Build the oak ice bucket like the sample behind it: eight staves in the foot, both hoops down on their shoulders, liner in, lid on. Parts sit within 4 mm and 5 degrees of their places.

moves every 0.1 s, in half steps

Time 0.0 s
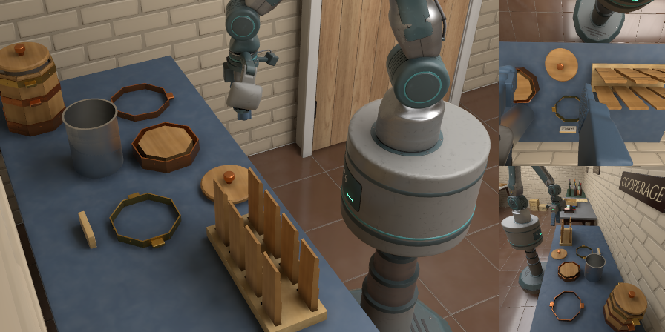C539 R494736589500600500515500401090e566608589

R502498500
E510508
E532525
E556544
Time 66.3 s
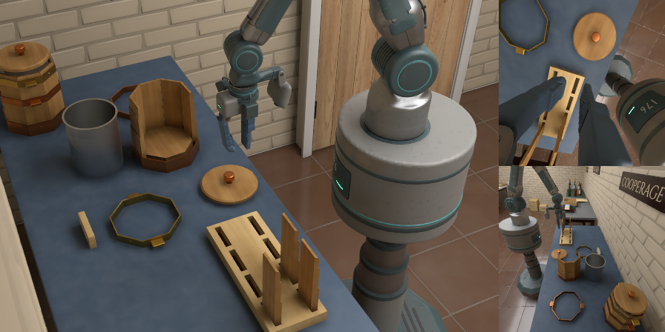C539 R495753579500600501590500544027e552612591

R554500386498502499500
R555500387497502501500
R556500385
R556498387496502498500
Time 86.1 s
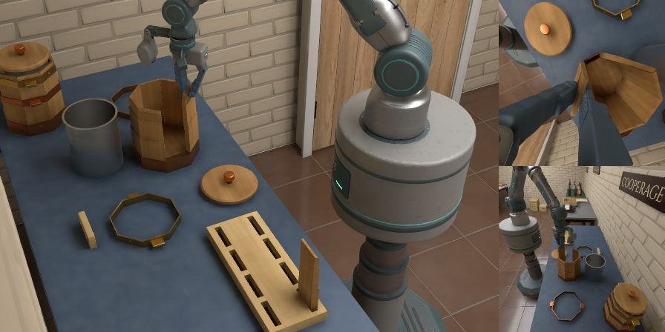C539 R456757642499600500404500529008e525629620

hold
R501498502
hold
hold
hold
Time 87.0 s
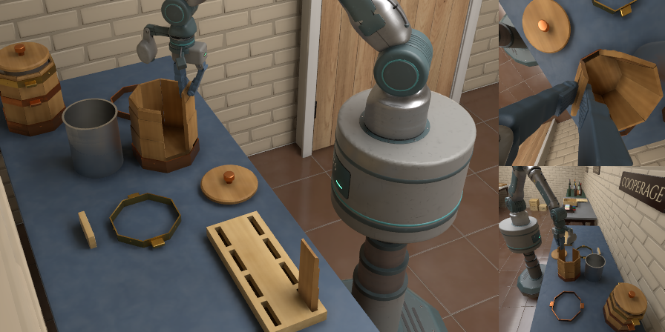C539 R455757644499600500404499529008e525629621

hold
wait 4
R501498502502500499500
R499500504
R499504502502500499500
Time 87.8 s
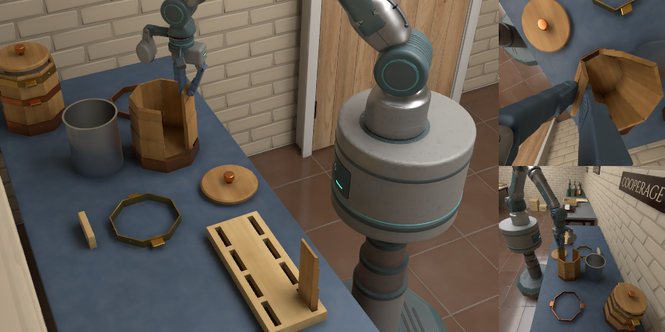C539 R455757645500600501404499529008e524630621

R501506502
R502506499
R502506499
R502506499
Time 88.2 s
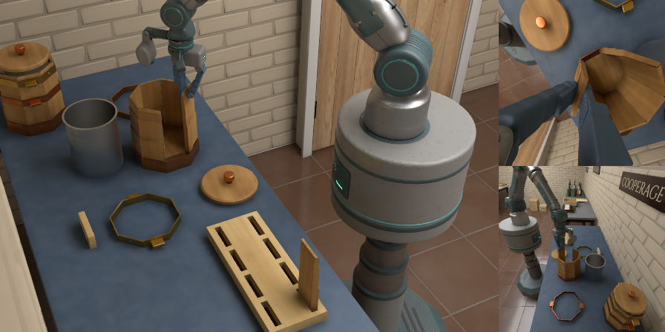C539 R455759645500600501404499529008e523631621

R502510499
R501520498
R503528497
R504528499
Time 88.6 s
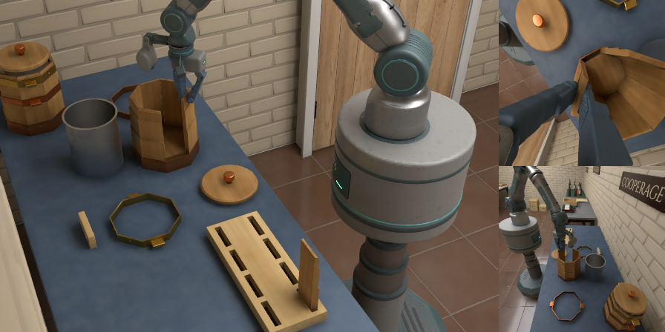C539 R455763645500600501404499529008e521633622

R504522499
R504510499
R501500498
hold
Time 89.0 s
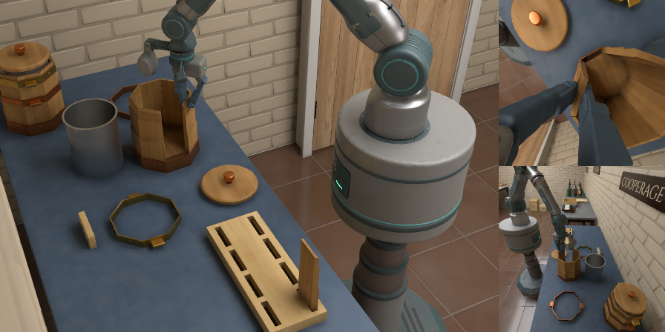C539 R455767645500600501404499529008e520634623

hold
R502498499500500500519
hold
hold
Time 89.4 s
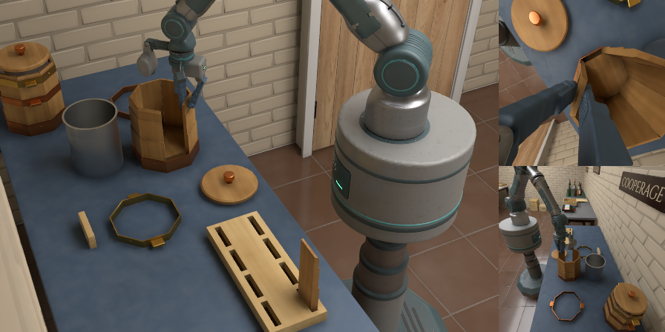C539 R455767645500600501404499529018e520635623

R501496498
R501496498
hold
hold
hold
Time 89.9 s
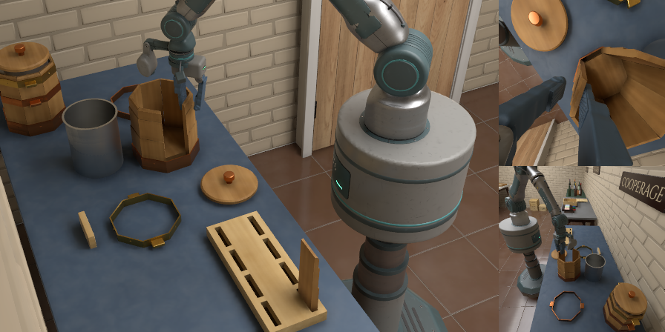C539 R454767645500600502404499529027e519635623

R502476499
R501452498
R505436490
R512434476
